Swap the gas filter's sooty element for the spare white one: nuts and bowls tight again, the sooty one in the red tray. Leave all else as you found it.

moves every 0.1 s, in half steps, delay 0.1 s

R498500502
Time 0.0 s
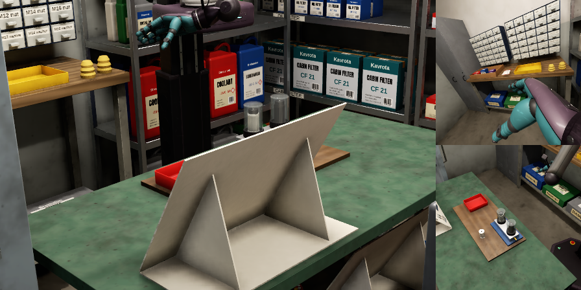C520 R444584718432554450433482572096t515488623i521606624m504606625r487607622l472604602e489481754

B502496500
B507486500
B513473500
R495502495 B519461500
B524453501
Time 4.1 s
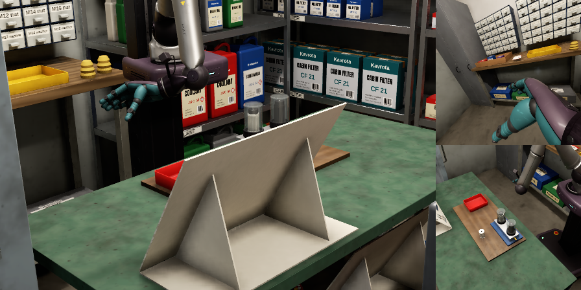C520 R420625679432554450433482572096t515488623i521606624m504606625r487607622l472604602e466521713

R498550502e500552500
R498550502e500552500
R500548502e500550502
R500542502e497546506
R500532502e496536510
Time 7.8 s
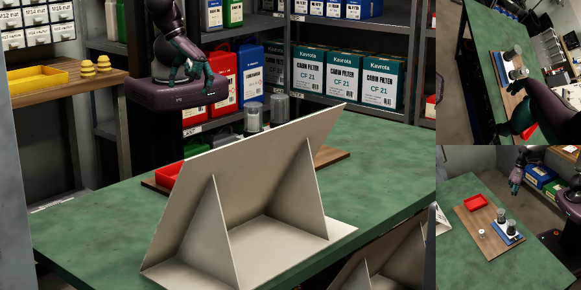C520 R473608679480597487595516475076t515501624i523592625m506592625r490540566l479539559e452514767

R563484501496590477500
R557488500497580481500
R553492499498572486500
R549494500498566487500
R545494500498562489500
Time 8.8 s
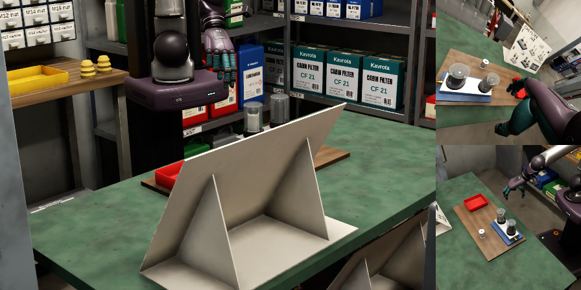C520 R497604679495600498522499403076t515501624i523592625m506592625r490540566l479539559e453514777

R545500496499564494500e490500417
R557504498499576494500e495508377
R567504498499590494500e513522346
R582510496499606496500
R596516498500620498500
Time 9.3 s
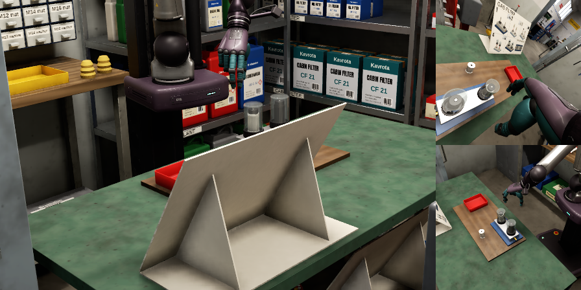C520 R508605679499600500473500404076t515501624i523592625m506592625r490540566l479539559e452514758

R604524500500630500500
R607530502500634502500
R597530505500620502500
R574524507502594502500e623578446
R548516506502562502500e585550480
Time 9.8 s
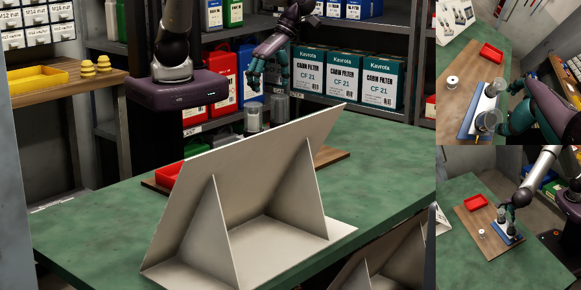C520 R528609678501600500408500460076t515501624i523592625m506592625r490540566l479539559e475530725

R524506504500534500500
hold
hold
hold
hold
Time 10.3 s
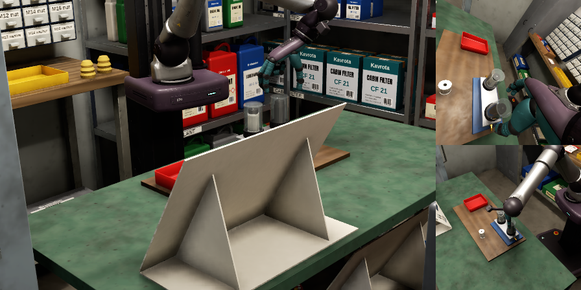C520 R535611678500600500401500488076t515501624i523592625m506592625r490540566l479539559e486537723

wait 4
R496498501
hold
hold
R496498501
hold
hold
R491510507500516500500t500505500i500495500m500495500e511500508
R486522512500532500500e522502514
R485536514500546500500t500505500i500495500m500495500e534508516
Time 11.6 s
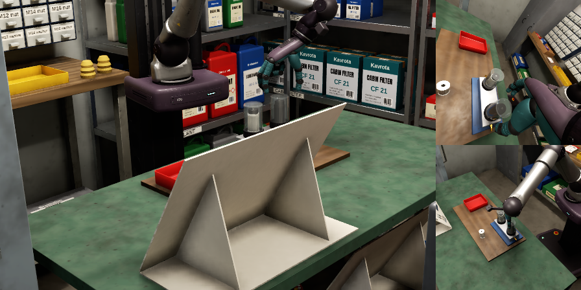C520 R534612679500600500400500492071t515503624i523590625m506590625r490540566l479539559e486536723

R488542510500552500500t500504500i500495500m500495500e539516511
R493538505500546500500t500504500i500495500m500495500e539518509
R496530501500536500500t500504500i500495500m500495500e533516508
R496518501t500504500i500495500m500495500e521510506
R496508501500510500500t500504500i500495500m500495500
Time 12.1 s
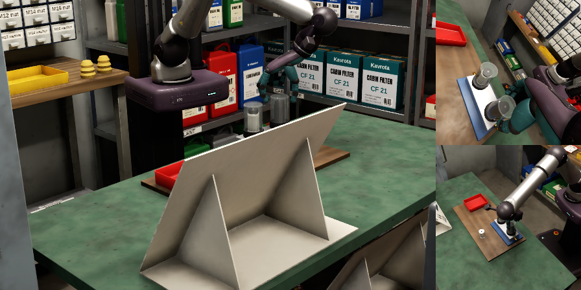C520 R533620680500600500403500523057t515510624i523582625m506582625r490540566l479539559e493538726

Rt500504500i500495500m500495500
Rt500504500i500495500m500495500
Rt500504500i500495500m500495500
Rt500499500i500495500m500495500
Rt500501500i500499500m500499500
Rt500510499i500496499m500496499r500500498
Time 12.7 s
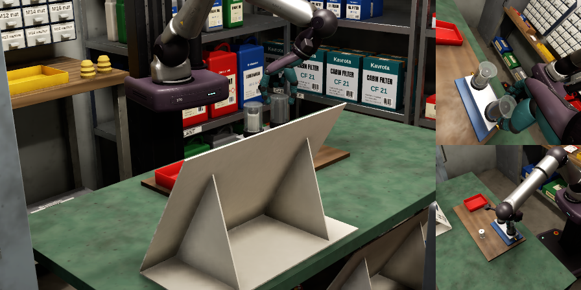C520 R532620680499600500403499525047t515513625i524575626m506575626r490540566l479539559e494539726

Rt501519497i499493498m500493497r500500497l501500498
Rt501523496i499490498m500490497
Ri499490498m500490497r500500497l501501497
R498498502500498498500t501522496i499488498m500488497r500500497
R498498502500480498500r500500497l501500497
R498498500500460500500r500500497l500500498
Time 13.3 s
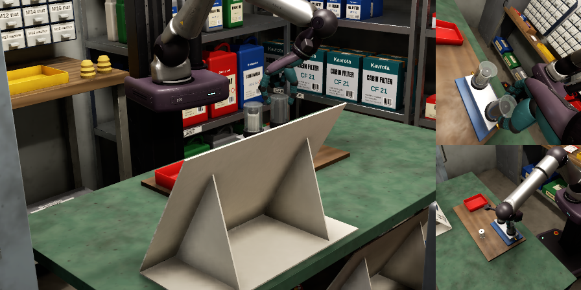C520 R533620680500600500403500524043t515516624i524575625m506574625r490540562l479540556e494539726

R498498500500436500500
R498498500500416500500m500490497r500501497l500500498
R496498497500394500500t495522495l500501498
R498498498498374500500e443442549
R498498500498362500500t494522495m501490497r499501498l500501499
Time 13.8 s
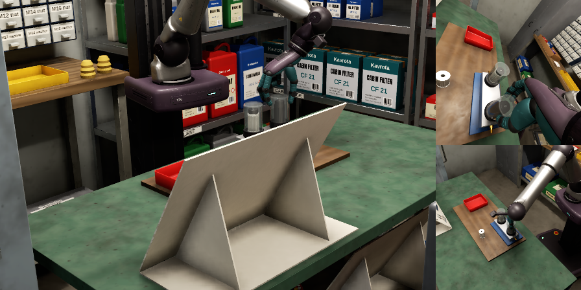C520 R532620680500600500404500472043t518516624i524575625m505573625r490541558l479540552e491533732

R498498502500356500500
R497498504500356500500
R497498504500356500500t501522496r500501499l500501499e400452548
R497498504498356500500
R495498505498358500500
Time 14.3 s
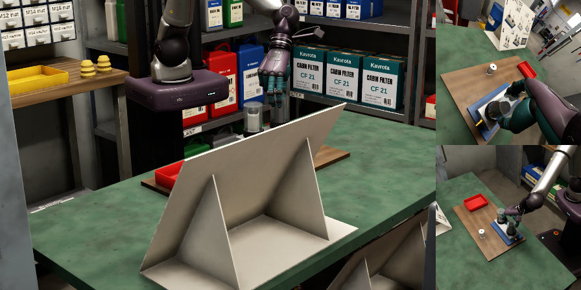C520 R533620680500600501474501403043t514516624i524574625m506574625r490542556l478541551e474521743

R495498505500372498500
R495500505500388498500
R495500503500402498500e426504469
R495500503500408498500
R496500501500412498500t501520496i498486498m500486496r500501500
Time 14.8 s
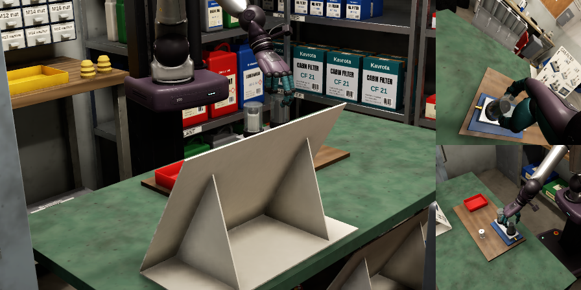C520 R533620680499600500556501417043t515518624i524576625m506576625r490542556l478542551e458517746

R496500501500412498500
R496500501502408498500
R496500501502400498500
R496498501504390499500
R494498501504378499500
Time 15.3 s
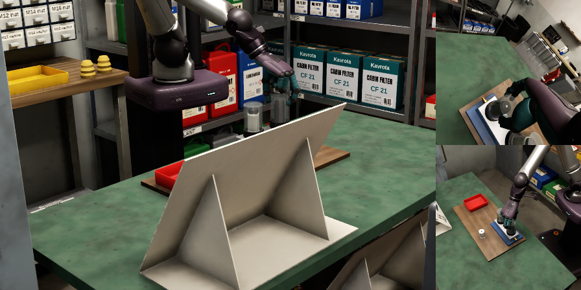C520 R533620680499600499596501471043t514517624i524575625m505575625r490543556l478542551e435530724

R494498501504366499500
R494498501504360499500
R496498501502356498500
R496498501502356500500
R496498501502356500500e628580443
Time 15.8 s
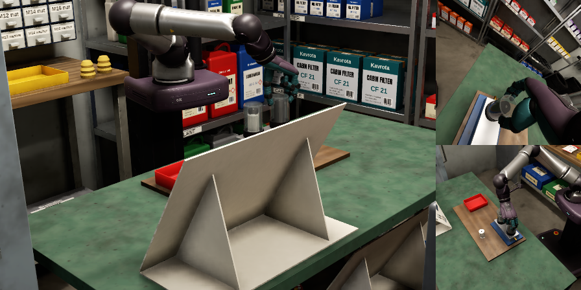C520 R533620680500600499579501562043t514517624i524575626m505575625r490543556l478542551e430563696

R496498501502356500500
R496500501502366502500t503521496m501488497
R498498502502406502500
Re557498502
hold
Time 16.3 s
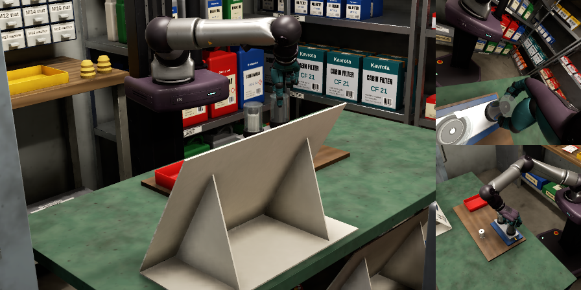C520 R533620680500600500502500600043t516516624i524575626m506574625r490543556l478542551e455574689

hold
hold
Rt502521496i498488498m500489497
R496498501498496500500t501510499i499494499m500495499
Rt500499500i500501500m500501500e503488505
R496500501498512500500t500498500i500502500m500502500e490476508
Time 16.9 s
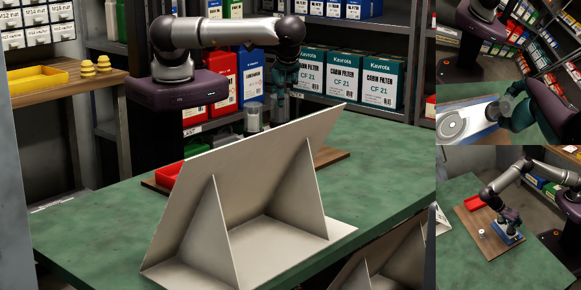C520 R533620680500600500497500600043t515516625i524575626m506575626r490543556l478542551e458573689

R496500499500536500500t500496500i500504500m500504500
R496500499500572500500t500494500i500508500m500508500r500499502l500499502
R498498502500604500500t500496500m501508500r500497504l500499503
R498498502500624498500t500499500i500504500m501504500r500498506l501497504
R497496504500632498500r500499504l501499505
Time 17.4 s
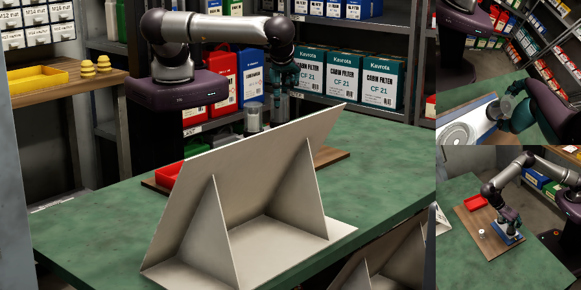C520 R532620680499600499529501596058t515510625i524583626m506583626r490542558l478541553e449568691

R498498502500636498500i500499500m500499500e392424560
R500498502500636498500r500500502l500500503
R500498502501636496500r500500502
R499498504501636496500r500500502l500500502
R499500504498636498500r500500502
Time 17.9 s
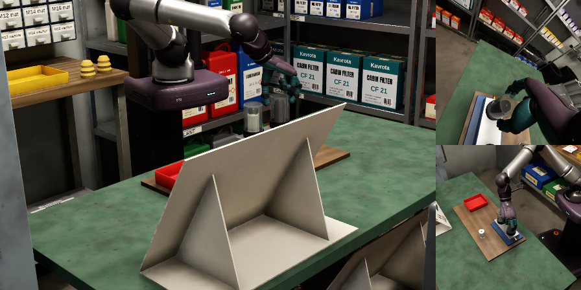C520 R532620680498600500595502532057t515511625i524583626m507583626r490540563l478539558e430551704

R499502504498634498500r500500502
R498500502498616498500
R498496500496596497500
R496492499496582497500
R498492500496574497500
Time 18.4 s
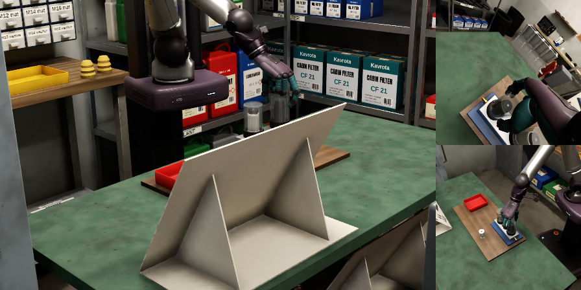C520 R533621681498600501585502448057t515511625i524583626m507583626r490540566l478539559e445523733

R498490502496572497500
R498492502498570498500
R498492502498572500500
R498494500498580500500
R498494500498598500500e555506512
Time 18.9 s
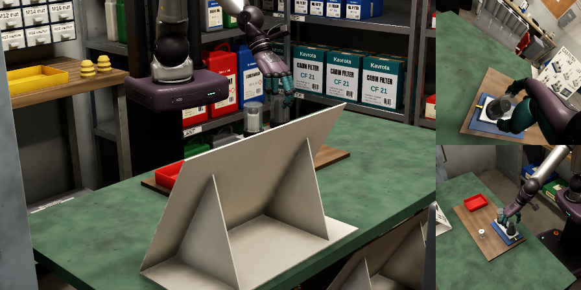C520 R532620681500600501548501412057t515511625i524583626m507583626r490540566l478539559e463517750

R500496498498614502500
R498498498498626502500
R498498500498632502500
R498498502498634502500
R499500504500634502500
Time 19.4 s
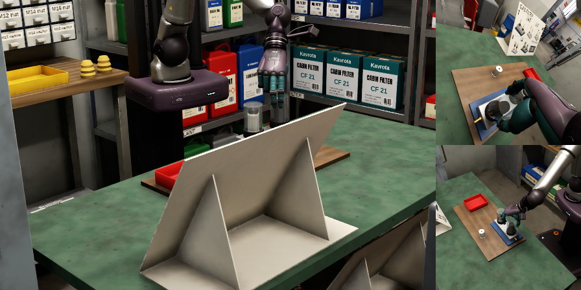C520 R533620680501600501471501404057t515511625i524583626m507583626r490540566l478539559e476520750

R499500504500634502500
R497502506502636502500
R497502506502636502500e572568437
R497502504504618501500
R497500504504578501500
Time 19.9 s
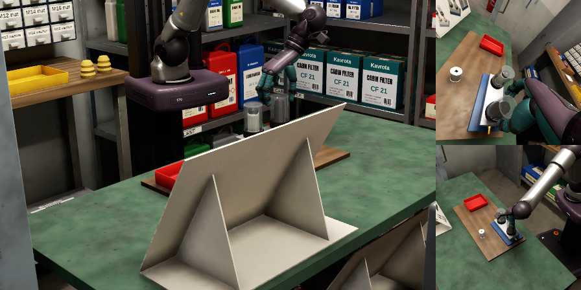C520 R533620680500600498405500470057t515511625i524583626m507583626r490540566l478539559e494531741

R497500504
R497500504502514500500
hold
hold
R498500500500504500500t500503500i500497500m500496500
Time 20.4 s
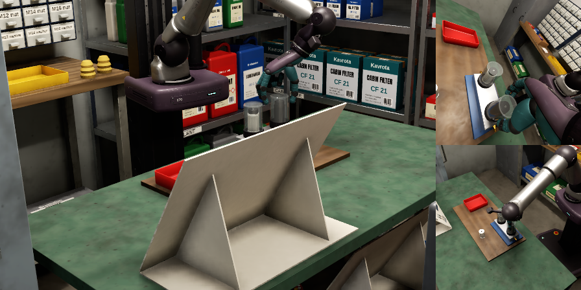C520 R533620681500600499400500504057t515511625i524583626m507583626r490540566l478539559e498536735

R498500500500506498500t500505500i500495500m500495500
Rm500494500
Rt500504500i500495500m500494500
Rt500499500i500494500m500494500
R496498501500492500500i500494500m500499500
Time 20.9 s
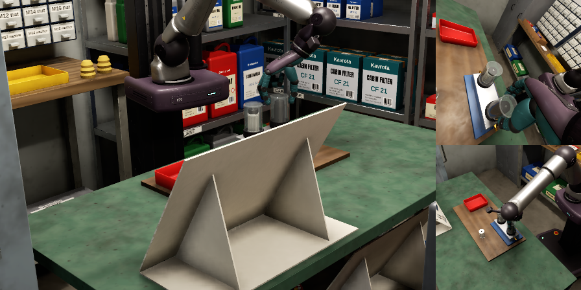C520 R533620680500600500400500506048t515515625i524578626m506577626r490540566l478539559e498536735

R498498502500454500500t500505499i500497499m500497499
R498498502500410500500t501515498i499495499m500495498r500500498l501500498
R498498502500378500500t501523496i499491498m500491497r500500497
R498496502500362500500t501523496i499490498m500490497l501500497
R498496502500358500500t501523496i499488498m500489497r500500497
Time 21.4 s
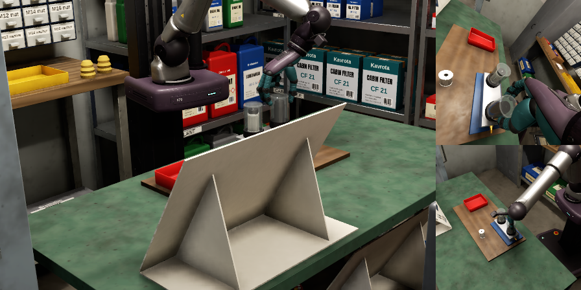C520 R533620680500600500405500468044t516516624i524575625m506575625r490540564l479539558e494530740

R498496502498356500500r500500497l500500498
R498498502498356500500l500500498
R497498504498358500500t500523495r500500497l500500498
R497498504498368500500
R497498504498380500500r500501497l500501498
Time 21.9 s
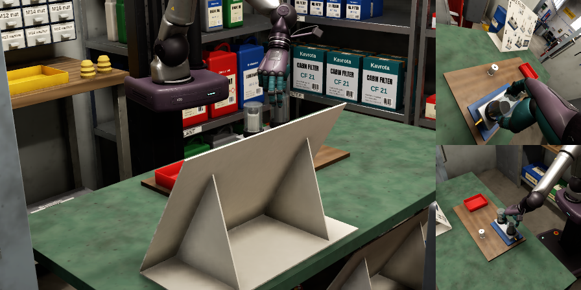C520 R533620680500600501478501402043t516516625i524575625m507575625r490540560l479540555e476519751

R497498504498394500500e434488497
R495498503498406498500
R495498503500418498500t500521496m499488497r499501498l500501498
R496498501500424498500
R496498501500426498500
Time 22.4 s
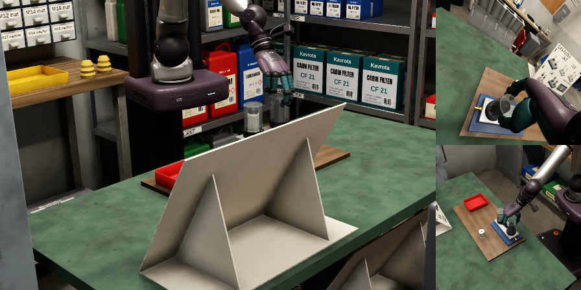C520 R533620680499600500552501414043t515518624i524576626m506576625r490541557l478541552e462517750

R496500501500424498500i498487498r500502499e417526418
R496500501500420498500
R496498501502416498500
R496498501502400498500
R496498501502382498500
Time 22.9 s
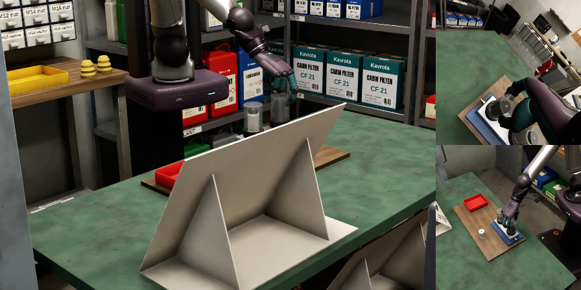C520 R533620680499600499589501455043t515518624i524576626m505576625r490543556l478541551e445522734

R496496501502366498500
R496496501502360498500
R496498499504356499500
R496498499502356498500
R496498499502356500500
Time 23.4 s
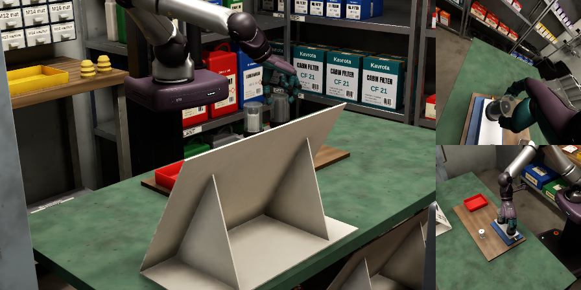C520 R533620680499600499590501543043t514517624i524575626m505575625r490543556l478541551e433549704

R496498501502356500500
R498498502502356502500e631570458
R498498502502360502500
R498498502502394502500
R498498502502438502500
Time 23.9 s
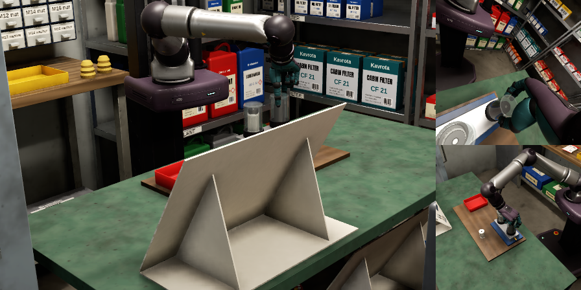C520 R533620680501600499509500600043t514517624i524575626m505575625r490543556l478541551e455566692

hold
hold
hold
hold
R498498502500498500500t501514498i499493499m501493498
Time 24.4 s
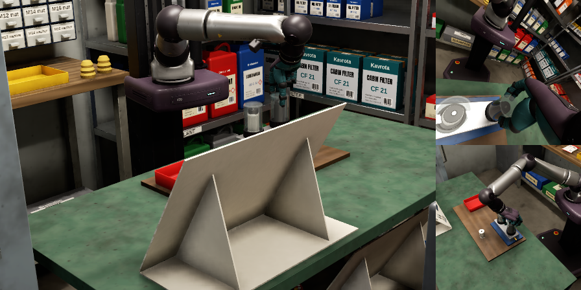C520 R533620680500600500482500598043t514517624i524575626m505575625r490543556l478541551e462568691

Rt500502500i500499500m500499500
R498498502500512500500t500498500i500502500m500502500
R498498502500536500500t500497500i500504500m500504500
R498498502498574500500t500494500i500508500m500508500r500499501l500499501
R496498499498608500500t501494500r500499502l501498503e401472509
R496498501500632498500t501497500i500504500m500504500r500498506l501498505
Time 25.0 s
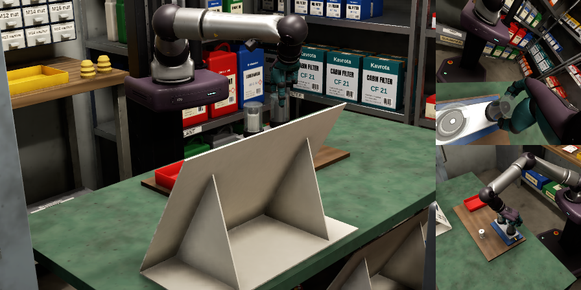C520 R533620680500600500499500600052t514512625i524580626m506579626r490543556l478541551e458566692

R498498502500642498500t501500500r500499504
R498496502500646498500t500502500i500499500r500499506
R500498502500646498500r500499505l500500502
R498498502501646496500m501499500
R498500502501646496500l500500502
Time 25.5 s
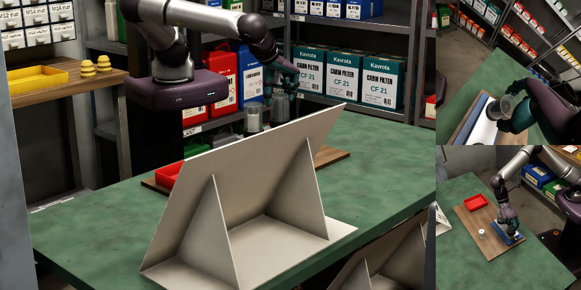C520 R533620680498600499582502557058t515510625i524583626m506583626r490541564l479539556e435552701

R498500502498646498500r500500501
R498502502498642498500l500500502
R498498500496622497500
R496494499496600497500e603420634
R496492497496582497500
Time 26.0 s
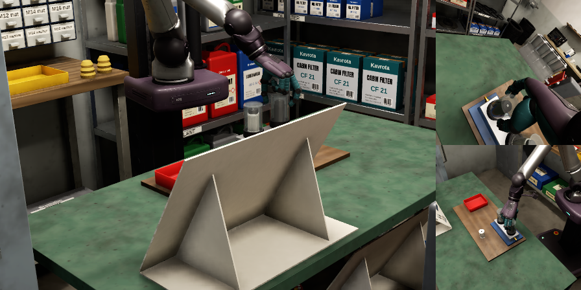C520 R533621681498600501592502461057t515511625i524583626m507583626r490540566l478539559e443525730

R498492500496574497500l501500500e580466589
R498492500496570497500
R498494502498570498500
R498494502498572500500
R498496502498574500500
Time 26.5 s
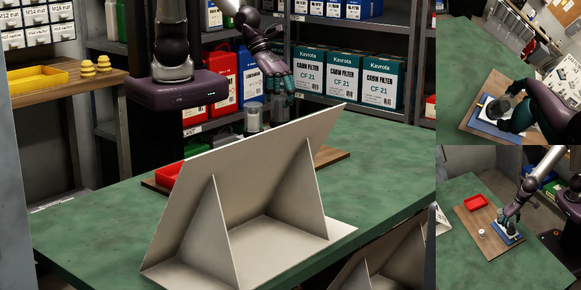C520 R532620680500600501558501419057t515511625i524583626m507583626r490540566l479539559e460517748

R498494500498590500500
R498496498498610500500
R500496498498628502500
R500496500498640502500
R500498502498644502500
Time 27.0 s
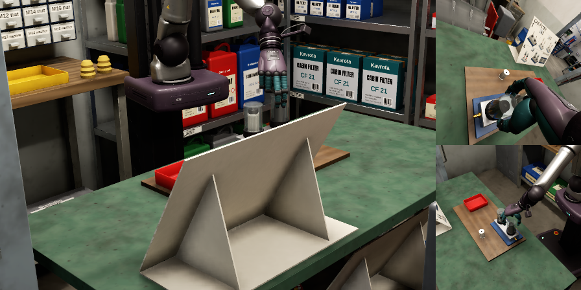C520 R532620680501600501494501400057t515511625i524583626m507583626r490540566l479539559e472518752

R497500504500646502500e598554448
R497500504500646502500
R497500504502644502500
R499500506502612502500
R499500506504566501500
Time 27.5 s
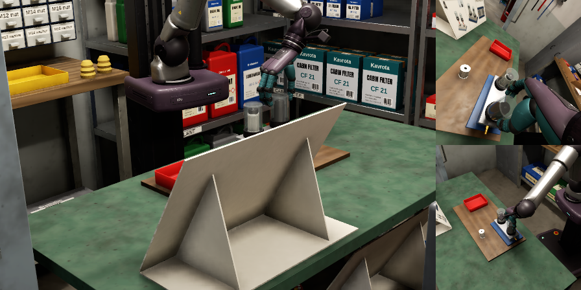C520 R533619680501600499411500455057t515511625i524583626m507583626r490540566l479539559e492528743

hold
R496500501
hold
hold
R498500500500500500500
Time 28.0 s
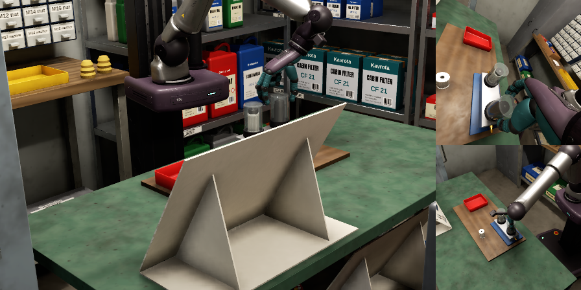C520 R533620681500600500402500482057t515511625i524583626m507583626r490540566l479539559e496532739

Rt500502500i500498500m500497500
R498498502500502500500t500504500i500496500m500494500
R498498502500506500500t500504500
Rt500504500i500495500m500494500
Rt500504500i500494500m500494500
